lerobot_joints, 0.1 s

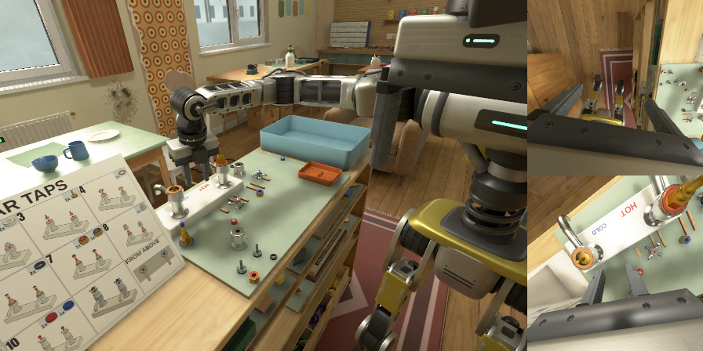R joints 70 79 -66 87 -104 96 99, 408 -535 155, -1 -18 -98, -100 6 0, 38. L joints 132 10 -101 78 -50 96 -114, 404 -1 390, 0 0 -100, 0 -100 0, 110. Torso joints 467. Base. Camera 649 60 513, -53 -68 -50, -78 63 -4
{"right_j1.pos": 69.5, "right_j2.pos": 79.0, "right_j3.pos": -65.7, "right_j4.pos": 86.6, "right_j5.pos": -104.4, "right_j6.pos": 95.9, "right_j7.pos": 99.5, "right_grip.pos": 34, "left_j1.pos": 131.6, "left_j2.pos": 9.8, "left_j3.pos": -101.0, "left_j4.pos": 77.8, "left_j5.pos": -49.5, "left_j6.pos": 96.1, "left_j7.pos": -113.8, "left_grip.pos": 100, "t1.pos": 467.0, "forward.pos": 0.0, "left.pos": 0.0, "turn_left.pos": 0.0}

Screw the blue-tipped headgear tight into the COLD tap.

{"right_j1.pos": 69.3, "right_j2.pos": 73.8, "right_j3.pos": -66.4, "right_j4.pos": 87.4, "right_j5.pos": -109.7, "right_j6.pos": 91.8, "right_j7.pos": 83.4, "right_grip.pos": 34, "left_j1.pos": 131.6, "left_j2.pos": 9.8, "left_j3.pos": -101.0, "left_j4.pos": 77.8, "left_j5.pos": -49.5, "left_j6.pos": 96.1, "left_j7.pos": -113.8, "left_grip.pos": 100, "t1.pos": 467.0, "forward.pos": 0.1, "left.pos": 0.0, "turn_left.pos": 0.0}
